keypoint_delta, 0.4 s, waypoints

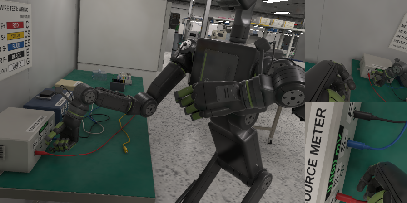R -294 451 742, -44 50 -75, 3 84 54, 14, tips 18 26 106, 17 67 108, 6 44 74, -10 40 66, -22 39 59. L 110 177 576, -35 58 73, 92 8 38, 14, tips 17 -27 107, 18 -67 108, 6 -44 74, -10 -40 66, -21 -39 60. Base. Camera 512, 4 31 95, 99 -13 0

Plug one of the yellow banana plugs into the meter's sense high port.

R592342475470531538464523560t500499500i500500500m500500500r500500500l500500499 L501500500504500501495500498t500500500i500500500m500500500r500500500l500500500 B500500500
